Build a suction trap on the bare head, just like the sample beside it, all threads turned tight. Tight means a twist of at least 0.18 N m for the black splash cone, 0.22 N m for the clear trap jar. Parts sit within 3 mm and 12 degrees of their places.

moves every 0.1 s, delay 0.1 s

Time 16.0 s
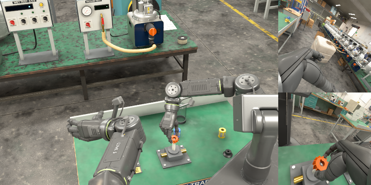C535 R529737503520597488447500415025t513512604i513563605m505538553r492536547l482535543e600680512 L455653440472534590594492533081t513510603i518411604m503411605r489410602l476412586e483633335

R501526500
R501520499
R500514499
R500509499
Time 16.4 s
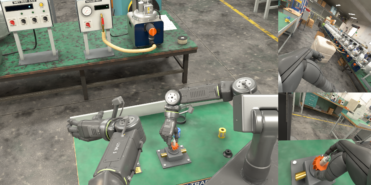C535 R529745504520597488447500415025t513512604i513563605m505538553r492536547l482535543e599684512 L455653440472534590594492533081t513510603i518411604m503411605r489410602l476412586e483633335

R500505499
R501502499
hold
hold
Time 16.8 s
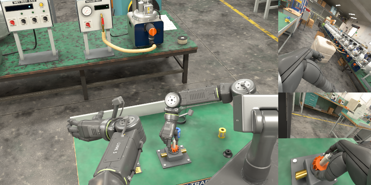C535 R529748504520597488447500415025t513512604i513563605m505538553r492536547l482535543e599685512 L455653440472534590594492533081t513510603i518411604m503411605r489410602l476412586e483633335

hold
hold
R501500500
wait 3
R501499499t500510499i501490499
R501498499t500501500i500499500
Rt500499500i500501500
R500495500t500499500i500501500
R499486500t500498500i500502500
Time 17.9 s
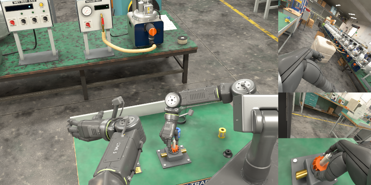C535 R529748504520597488447500415028t513511605i513565605m505538553r492536547l482535543e599685512 L455653440472534590594492533081t513510603i518411604m503411605r489410602l476412586e483633335

R498475502499502500500t500497500i500502500
R500466507497511501500t500493500i500509500m500499503r500500502l500498502e510487501
R503462512494521501500t500492500i500510500m500499506r500499503l500499502e522485501
R507469516492529502500m500499506r500498506l501498504
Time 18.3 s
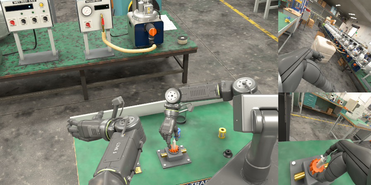C535 R529739505519597485441498419036t513506605i513571606m505537555r492536548l481534544e602681512 L455653440472534590594492533081t513510603i518411604m503411605r489410602l476412586e483633335

R510479518490533502500m500500505l500500503
R511489518490535502500t499500500m500500504r500500503l500500502
R511494518490536502500r500500502l500500501
R511498517490536502500r500500502l501499503
